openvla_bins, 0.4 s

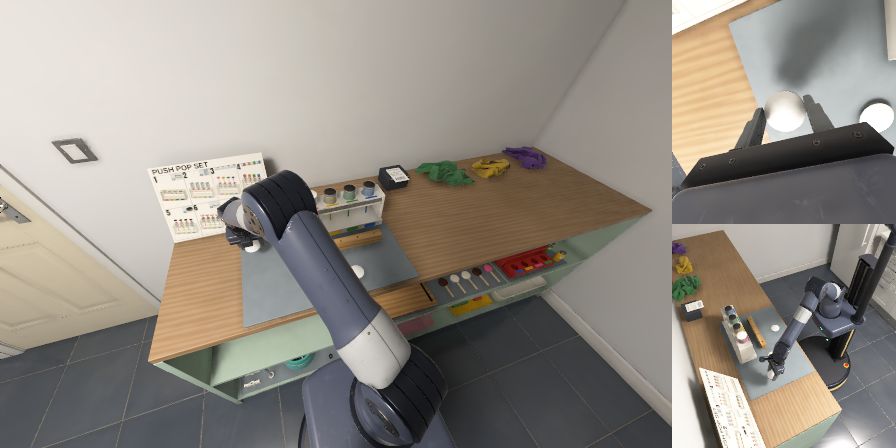R -305 75 845, -9 49 87, 96 -20 21, 55. Base. Head -17 46. Camera 743, 0 -70 -72

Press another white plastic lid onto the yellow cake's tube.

164 72 101 128 128 128 104 128 128 128 128 128
